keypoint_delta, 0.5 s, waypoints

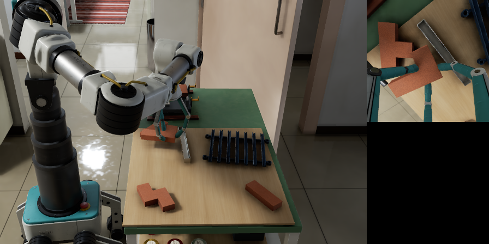R -35 780 1159, 0 100 0, 46 0 -89, 41, tips 0 -26 198, 25 14 199, -22 13 198. Camera 840, 1 53 85, 100 -2 0

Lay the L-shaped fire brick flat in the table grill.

R504452517505501486493501513t500524493i466477486m533486487
